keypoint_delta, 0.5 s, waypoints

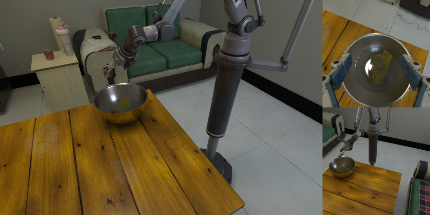R -199 349 732, -49 75 44, 67 0 75, 91. Camera 1227, 0 60 80, 100 1 0

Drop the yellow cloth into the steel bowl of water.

done
